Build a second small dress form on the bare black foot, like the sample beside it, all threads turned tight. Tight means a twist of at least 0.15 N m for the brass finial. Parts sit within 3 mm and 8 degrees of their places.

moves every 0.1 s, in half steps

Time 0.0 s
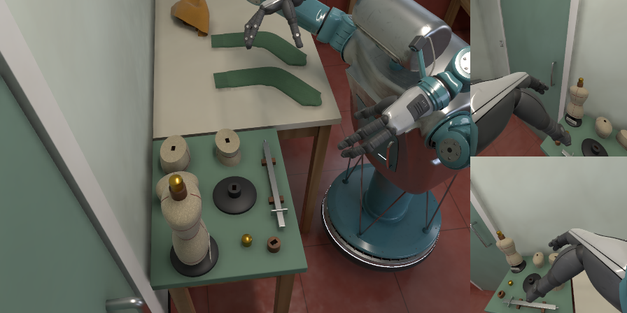C552 R516654458494562421400500508096t515488623i521606624m504606625e511666543 L549651384428566518542521588096t515512623i521394624m504394625e655642359

hold
R500496500 L502496500
R502486500e501492494 L504486500e509484509
R504474502e503484492 L504474502e516468516
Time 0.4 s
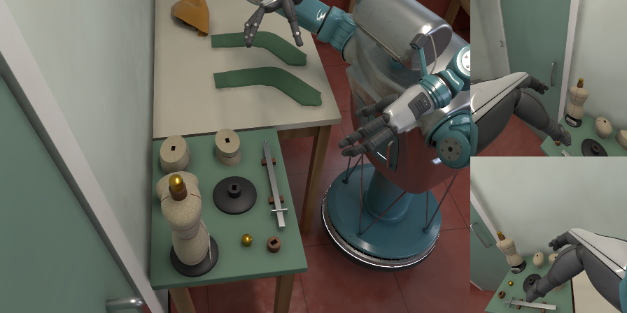C552 R516652458494561421400500508096t515488623i521606624m504606625e511665542 L549649384428566518542521588096t515512623i521394624m504394625e655641360

R506462503500500502500e507474495 L506462503500500502500e518452520
R504456502e508468497 L504456502e516446520
R502446500e511462495 L502446500e514442522
R502448500e511462495 L500448500e512444519
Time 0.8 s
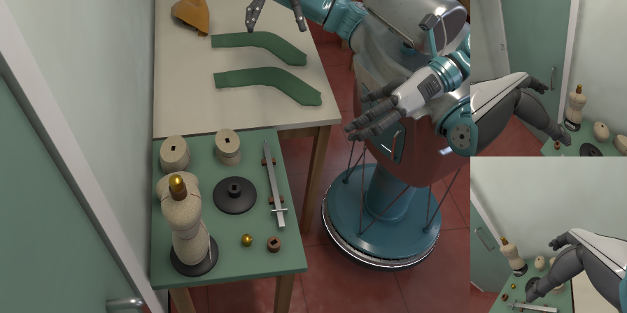C552 R517642458493561421400499508096t515488623i521606624m504606625e512659541 L550639385427566518542522588096t515512623i521394624m504394625e659630364

R500454500e510464497 L500454500e510446515
R500458500e512466501 L500458500e509448513
R500458500e512466501 L500456500e509448513
R500456500e510466499 L500456500e509448513
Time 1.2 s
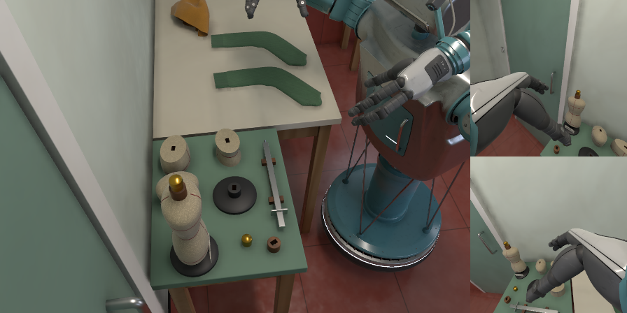C552 R518633458493561421400499508096t515488623i521606624m504606625e515651541 L550629385427566518542522588096t515512623i521394624m504394625e661619368

R500458500e510466501 L500460500e507448511
R500460500e512466501 L500458500e507448511
R500458500e512466501 L500456500e507448511
R500456500e510464499 L498456500e507448511
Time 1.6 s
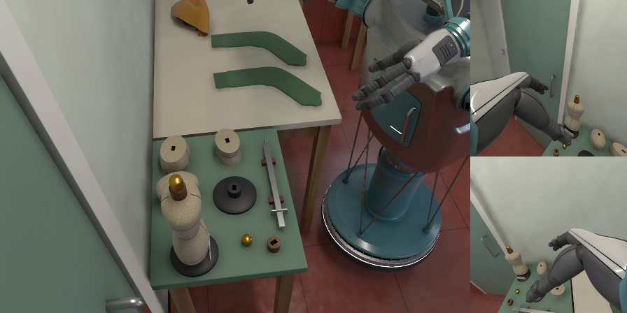C552 R518624458493561421400499508096t515488623i521606624m504606625e517644541 L550620385427566518542522588096t515512623i521394624m504394625e662608370

R498458498e510466499 L498458500e505448511
R498460498e510466499 L498460498e505450509
R498458500e510466499 L498460498e505450509
R498460500e508468499 L498460500e503450508
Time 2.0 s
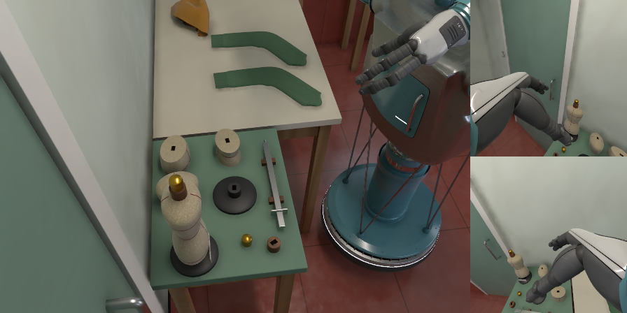C552 R517615458493561421400499508096t515488623i521606624m504606625e519636541 L550612384427566518542522588096t515512623i521394624m504394625e663597372

R498460500e508468497 L498460500e503450508
R498460500e509468495 L498460500e503450508
R498462498e507472495 L498464498e501450508
R496472498e506478497 L498472498e501452506
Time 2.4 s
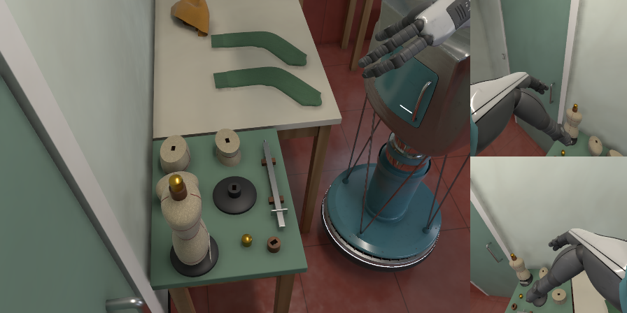C552 R517607458493561421400499508096t515488623i521606624m504606625e521630540 L550604384427566518542522588096t515512623i521394624m504394625e664587374

R496486500500500498500e502490496 L496484498500500498500e500468504
R496496500e499500494 Le498486502
hold
hold
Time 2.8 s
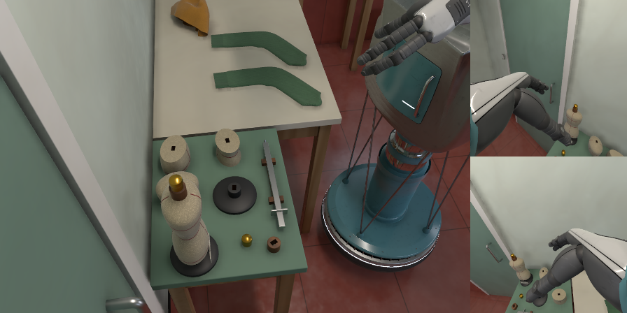C552 R516606458494562422400500508096t515488623i521606624m504606625e521629539 L549603384428567518542521588096t515512623i521394624m504394625e663583374

hold
hold
hold
B501503499
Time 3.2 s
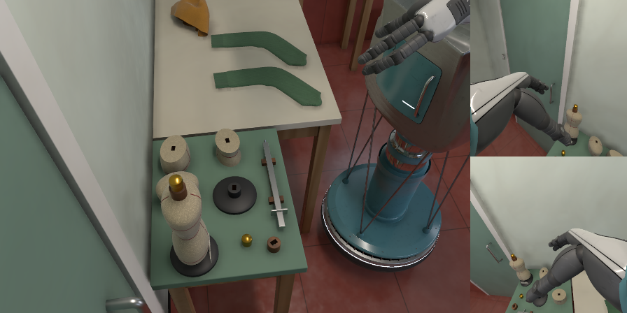C552 R516606458494562421400500508096t515488623i521606624m504606625e521629539 L549603384428567518542521588096t515512623i521394624m504394625e663583374

L500500500 B503509497
B506517493
B509526490
B512534487
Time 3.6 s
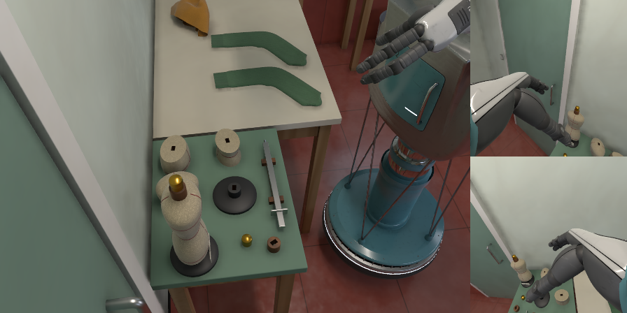C552 R516606452492561422400500510096t515488623i521606624m504606625e523629534 L547603377428567520544521587096t515512623i521394624m504394625e662583367

B515541485
B517547482
B519553480
B521558478
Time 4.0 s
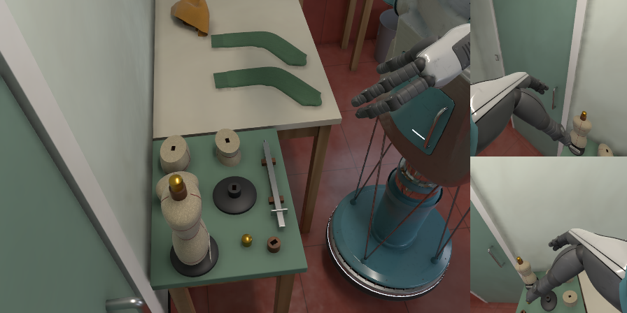C552 R517606436488561422401500516096t515488623i521606624m504606625e527629519 L543603359429567524549521585096t515512623i521394624m504394625e657583344

B523561477
B524563476
B524564475
R500500500 B524565475
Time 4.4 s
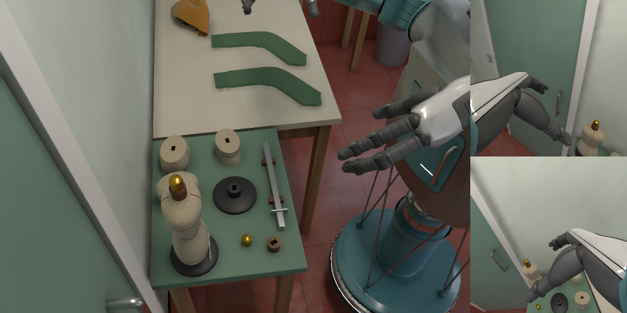C552 R515606415482562423403500523096t515488623i521606624m504606625e532629497 L536603337431567529555521581096t515512623i521394624m504394625e649583313

B524565475
B523563476
B522560477
B521556479
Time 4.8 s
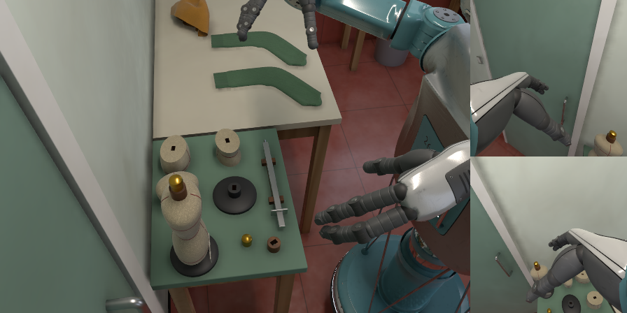C552 R512606394476562425405500530096t515488623i521606624m504606625e535629475 L527603315434567534561521577096t515512623i521394624m504394625e638583283

B519552480
B517546482
B514539485
B511532488
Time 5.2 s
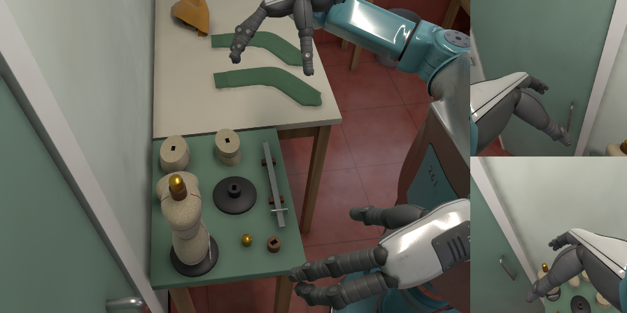C552 R509606380473562426406500535096t515488623i521606624m504606625e536629459 L520603300436567537564521574096t515512623i521394624m504394625e628583262

B509525491
B506517493
B503508496
hold
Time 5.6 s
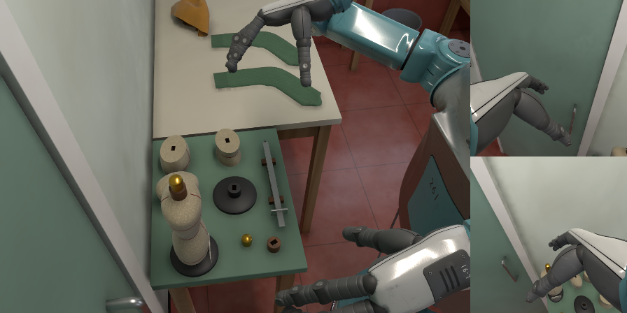C552 R508606376471562427407500536096t515488623i521606624m504606625e536629452 L518603295436567539566521572096t515512623i521394624m504394625e624583253

hold
hold
hold
hold
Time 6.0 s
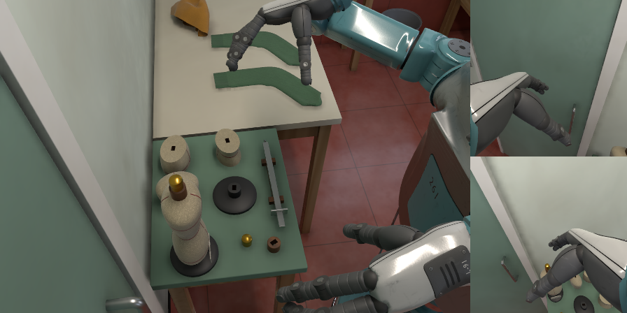C552 R508606376471562427407500536096t515488623i521606624m504606625e536629453 L518603296436567538566521572096t515512623i521394624m504394625e624583254

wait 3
Ri501500500
Ri502500500m501500500
Rm502500500
Rm502500500
Ri501500500
hold
hold
R500502500i500498501
R498508502502500500500t500505501i500491501m500494500
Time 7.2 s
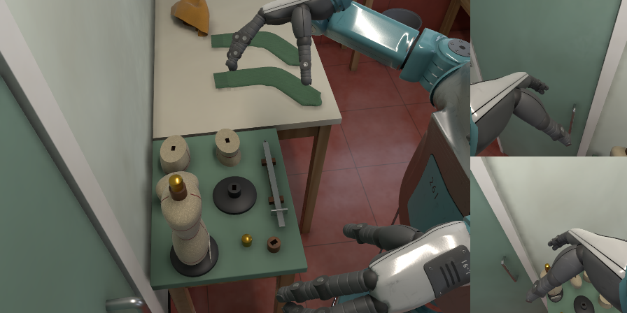C552 R508606376471562427407500536096t515488623i524605624m506606625e536629453 L518603296436567538566521572096t515512623i521394624m504394625e624583253

R496518504504498498500t500511501i500486501m500488500e508502515
R493534505510496497500t500512501i500488500m500488500e515502528
R493550511514496498500t500513500i500490500m500488500
R490570515519494496500t500512500i500489500m500488500
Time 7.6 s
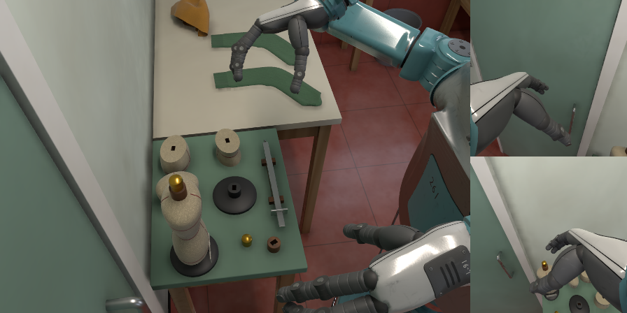C552 R507613378473567430406499534075t515501624i524589626m506593625e538630457 L518603296436567538566521572096t515512623i521394624m504394625e624583253

R486584517523492495500t500512500i500489500m500488500
R486600519527490495500t500512500i500489500m500488500
R485610522529488493500t500511500i500495500m500489500
R485616524529488493500t500503500i500495500m500495500
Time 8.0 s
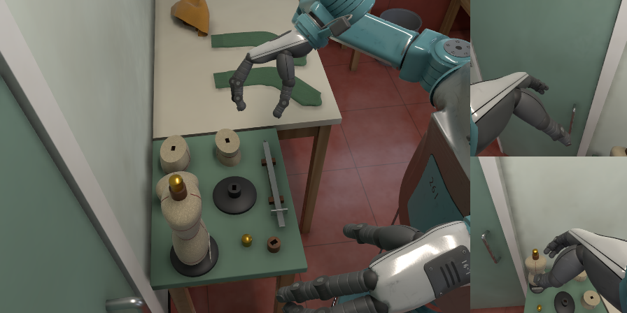C552 R504633382481579442404497527046t515516624i524576626m506577625e541640462 L518603296436567539566521572096t515512623i521394624m504394625e624583253

R487616527531488493500t500502500m500496500e523540529
R489618527531488493500t500499500i500499500m500499500e525536529
R491616527531490493500t500506499i500497499m500496499
R495616528531490493500t500502500i500499500m500499500
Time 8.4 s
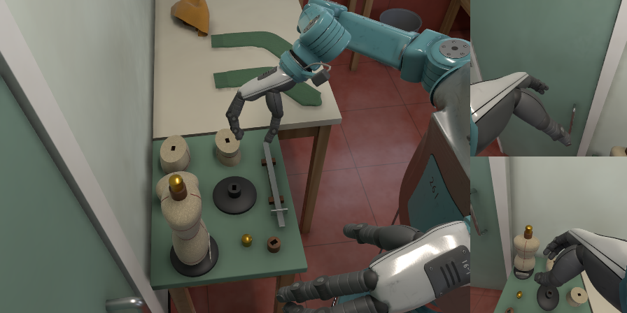C552 R502658388489591460402496518040t515518624i524574625m506573625e545648468 L518603296436567539566521572096t515512623i521394624m504394625e624583253

R497616530531488493500t500504500i500497500m500498500
R502616532529488493500t500500501i500501500m500501500
R506614533529488493500
R512612536529486495500t500499500
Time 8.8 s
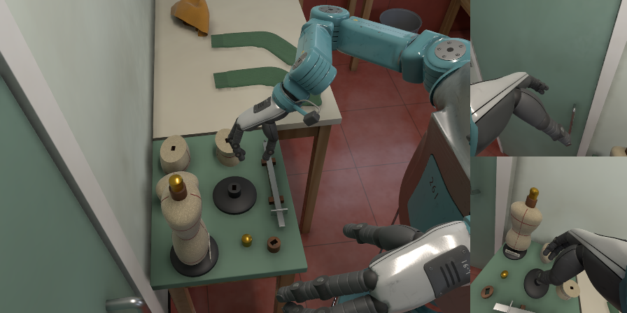C552 R503683395496598479400498509038t515520625i524573625m506573625e550656471 L518603296436567539566521572096t515512623i521394624m504394625e624583253

R518612536531486495500
R526610539530486497500
R532606540528488497500
R534596538526488499500
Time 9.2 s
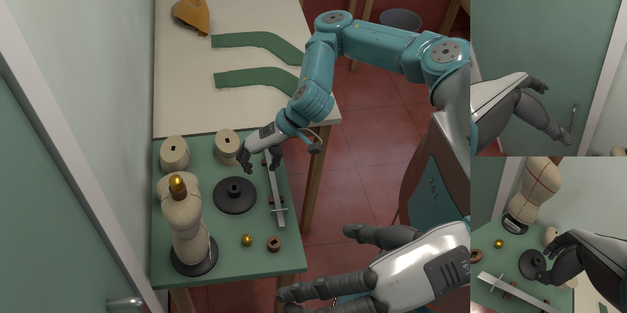C552 R508706404500600501400500499038t515520625i524574625m506573625e556662474 L518603296436567539566521572096t515512623i521394624m504394625e624583253

R534584534522488500500
R533568528518490500500
R528552523514492500500
R518536516510494501500
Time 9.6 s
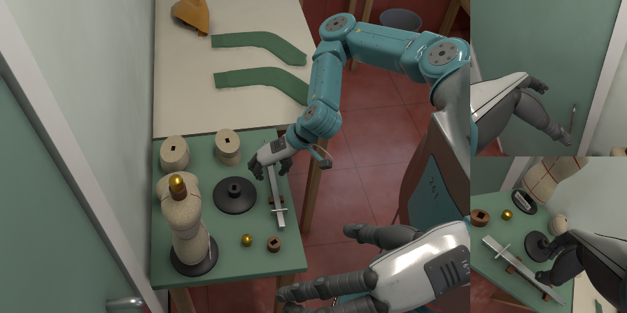C552 R514721411499599515400500491039t515520625i524574625m506573625e561666477 L518603296436567539566521572096t515512623i521394624m504394625e624583253

R513522510506496501500
R507512505
hold
hold
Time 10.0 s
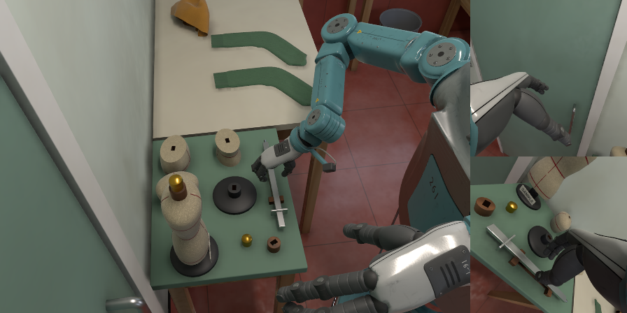C552 R516724413498599517401500489039t515520625i524574625m506573625e562667477 L518603296436567539566521572096t515512623i521394624m504394625e624583253

hold
R500504500
R500512502
R500522504
R498528504500502500500
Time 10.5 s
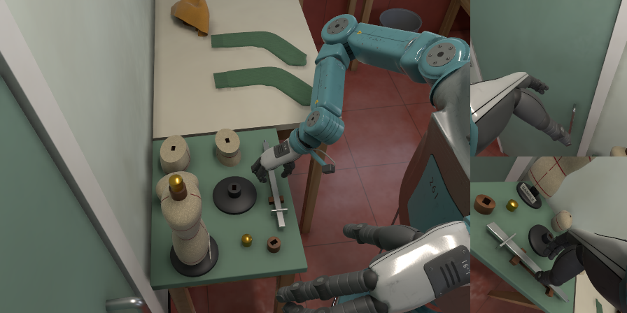C552 R516726413498598517401500490039t515520625i524574625m506573625e563668477 L518603296436567538566521572096t515512623i521394624m504394625e624583253

R500532504e498506496
R500534504
R498528504
R500522504
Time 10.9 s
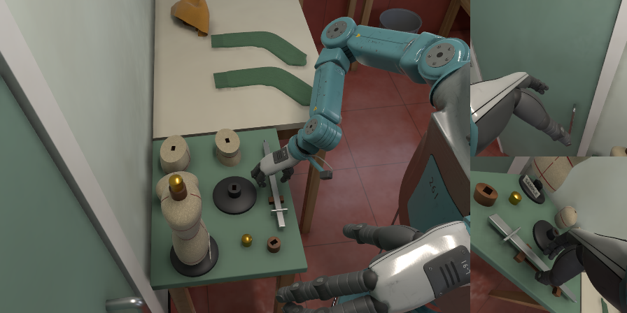C552 R515733414498598517400500490039t515520625i524574625m506573625e563670477 L518603296436567538566521572096t515512623i521394624m504394625e624583253

R500514502
R500510502
hold
hold
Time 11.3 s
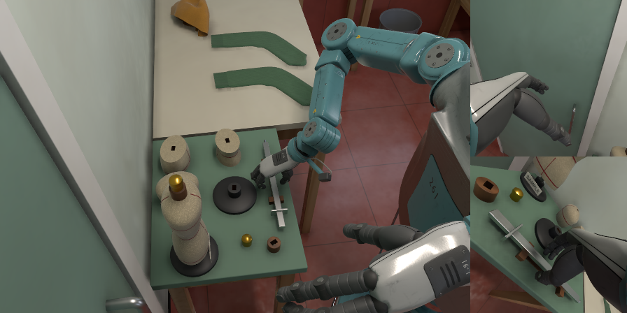C552 R515735414498599517400500490039t515520625i524574625m506573625e563670477 L518603296436567538566521572096t515512623i521394624m504394625e624583253

hold
Rt501514501i498493501m498493502
Ri499492501
Rt501516499i499491499m498493501
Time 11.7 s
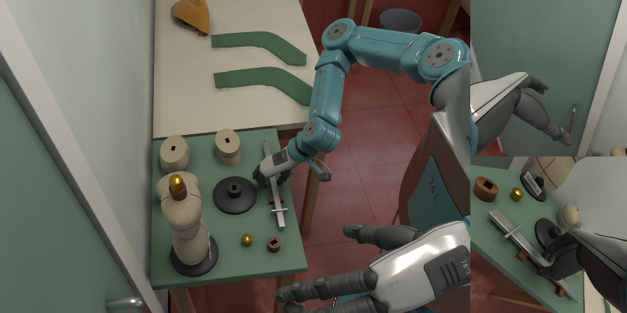C552 R515735414498599517400500490022t516531626i522567626m504567627e563670477 L518603296436567538566521572096t515512623i521394624m504394625e624583253

Rt502514498i499488498m499491500
Rt502521494i499489498m500491499
Rt502523492i499490498m500490498
Rt501523492i499488497m501489498
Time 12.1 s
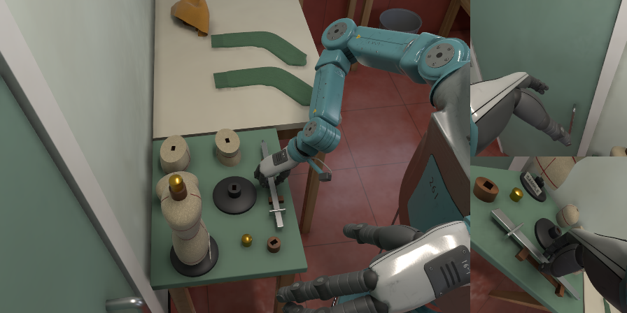C552 R515735414498599517400500490011t516537625i522563626m503563628e563670477 L518603296436567539566521572096t515512623i521394624m504394625e624583253

Rt501523492m501489497
Rt500523491
Rt500524491
Rt499524491
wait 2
R500498500
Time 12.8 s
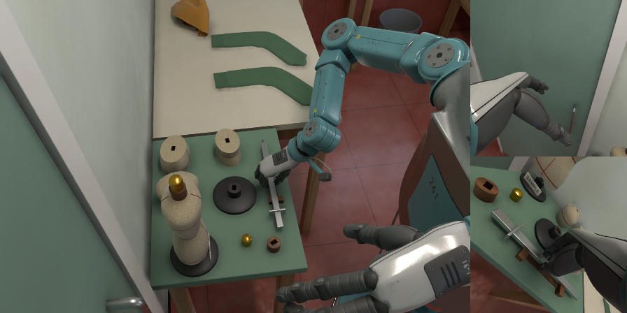C552 R515735414498599517400500490010t515538625i522563626m504563629e563670477 L518603296436567539566521572096t515512623i521394624m504394625e624583253

R500494500502500500500
R496484502504498502500
R490474499505494507500
R482468498509490511500
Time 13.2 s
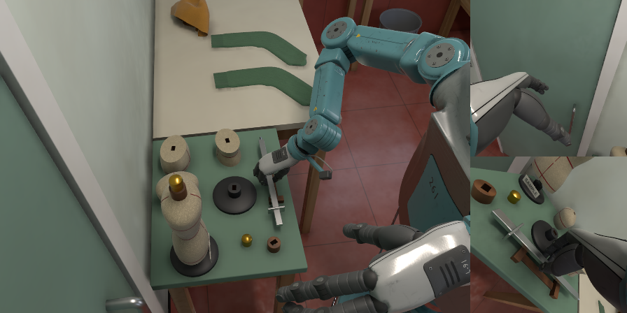C552 R514731415495598520401497488010t515538625i522563626m504563629e563670477 L518603296436567538566521572096t515512623i521394624m504394625e624583253

R474464497512486515500
R468464496516482522500
R464464496521476527500
R462468496525474529500
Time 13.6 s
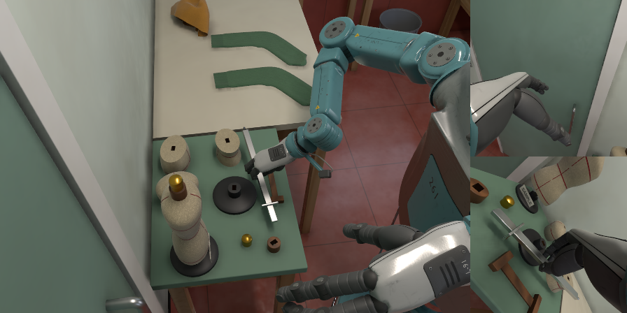C552 R506724414476592531405484472010t515538625i522563626m504563629e561669476 L518603296436567538566521572096t515512623i521394624m504394625e624583253

R462470496524472533500
R466470496526472533500
R472470497526472533500
R474468495526472533500
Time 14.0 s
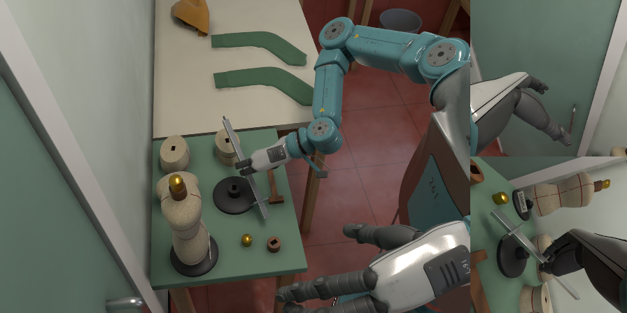C552 R499717414448576539419470450010t515538625i522563626m504563629e561669476 L518603296436567538566521572096t515512623i521394624m504394625e624583253

R481470494526472533500e505490507
R485468494526472533500
R487466494526472533500
R491464495528472533500
